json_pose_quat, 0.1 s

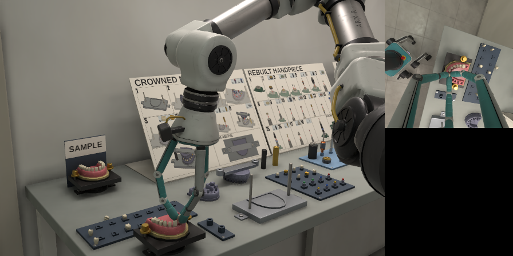R 364 -323 75, 14 -2 -99, 31 -95 6, 2, tips 0 -7 200, 8 6 200, -5 3 199. Base. Camera 390 366 417, -6 -97 -25, -100 6 1
{"arm": {"position": [0.364, -0.323, 0.075], "rotation": [0.022, 0.984, 0.160, 0.070], "gripper": 0.002, "thumb": [0.000, -0.007, 0.200], "index": [0.008, 0.006, 0.200], "middle": [-0.005, 0.003, 0.199]}, "base": [0.000, 0.000, 0.000]}

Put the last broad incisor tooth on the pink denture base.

{"arm": {"position": [0.363, -0.323, 0.073], "rotation": [0.021, 0.985, 0.156, 0.069], "gripper": 0.000, "thumb": [0.000, -0.002, 0.198], "index": [0.003, 0.002, 0.198], "middle": [-0.001, 0.002, 0.197]}}
